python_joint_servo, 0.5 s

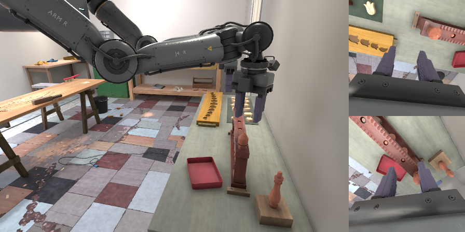R joints 41 -5 -19 61 39 -105 112, 625 -144 899, 0 0 -100, 74 -67 0, 46. L joints 41 -8 8 61 -43 -106 -147, 625 165 900, 0 0 -100, -14 -99 0, 46. Torso joints 771. Base. Camera 454 -693 1123, -7 92 -38, 100 6 -3
right.servo_j([0.723, -0.083, -0.333, 1.063, 0.678, -1.831, 1.950])
right.gripper.move(0.046)
left.servo_j([0.721, -0.132, 0.131, 1.061, -0.754, -1.848, -2.558])
left.gripper.move(0.046)
torso.move(0.771)
base.move(0.000, 0.000, 0.000)

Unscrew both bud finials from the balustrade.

right.servo_j([0.723, -0.082, -0.335, 1.062, 0.678, -1.832, 1.951])
left.servo_j([0.719, -0.133, 0.132, 1.064, -0.755, -1.847, -2.558])
base.move(0.008, 0.051, -0.149)
